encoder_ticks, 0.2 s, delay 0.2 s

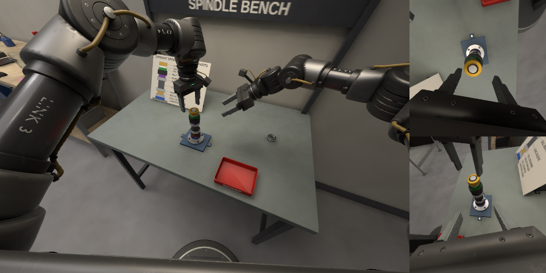R joints 99 28 -107 78 -31 33 -105, 649 -63 239, 6 76 -64, 100 -9 0, 72. L joints 116 -7 -140 56 -57 51 -159, 656 88 244, 0 0 -100, -70 71 0, 70. Torso joints 749. Camera 129 3 623, 67 3 -74, 4 -100 0
3175,2365,834,2937,1697,2428,848,72,3372,1966,453,2680,1398,2623,236,70,749

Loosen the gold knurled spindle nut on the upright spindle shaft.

3175,2366,834,2938,1697,2427,848,72,3384,1934,389,2682,1502,2662,72,70,749
